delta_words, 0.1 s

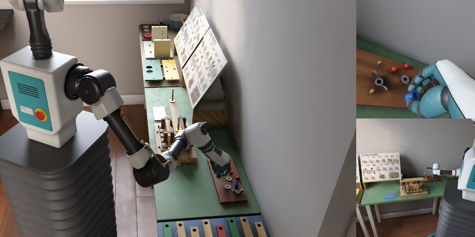R 208 1127 1236, 0 100 0, 97 0 -23, 10, tips 15 34 124, 24 58 125, 6 61 126, -10 43 56, -22 42 51. Base. Camera 1195, 2 57 82, 100 -3 0

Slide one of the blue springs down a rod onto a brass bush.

R left 19 up 37 away 37 ccw 1 close 10t500509497i499497500m500494498r500500500l501499501 B500500500
